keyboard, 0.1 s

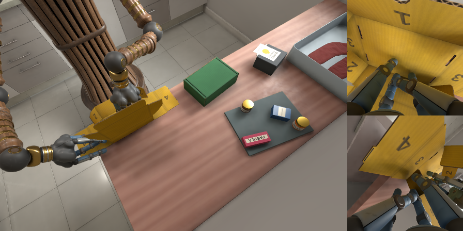R -400 753 252, 63 68 37, 58 -73 36, 0, tips 0 27 161, 33 4 190, -3 34 189, -32 3 190. L -264 766 399, 0 93 -37, 0 37 93, 0, tips 0 -27 161, 35 -7 190, -1 -35 190, -29 -3 190. Base. Camera 1575, -7 89 46, 100 8 0

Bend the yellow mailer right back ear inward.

R> d6 f1 w11 index -2 1 -1 L> index -1 0 0 ring -3 0 0
